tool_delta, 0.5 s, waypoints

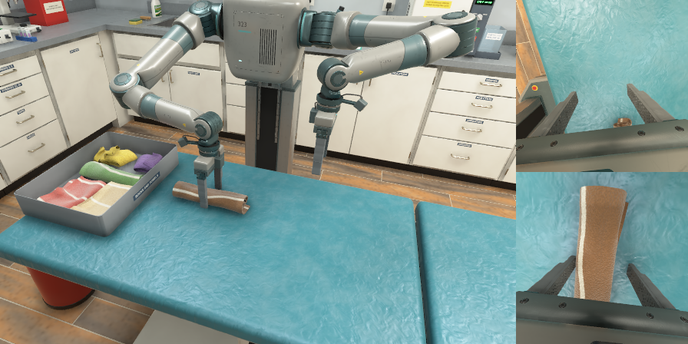R -141 709 907, -1 100 -1, 31 2 95, 103. L 197 527 844, -1 100 -3, -32 -3 -95, 100. Base. Camera 724, 1 56 83, 100 -3 0

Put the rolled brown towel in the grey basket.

R500500500500500500491 L499500500499500500500 B500500500
